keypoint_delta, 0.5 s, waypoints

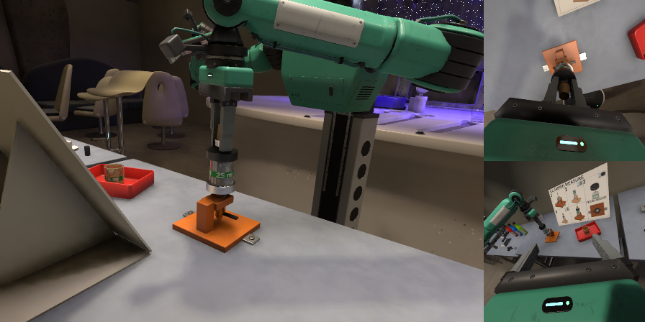R -160 -49 941, -14 36 -92, -93 28 25, 110. L -28 111 496, 0 100 1, -47 -1 88, 25. Camera 275, 2 28 96, 100 -6 0

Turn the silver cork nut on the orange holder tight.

R501500501500499499500499499 L503500501545500493458500506
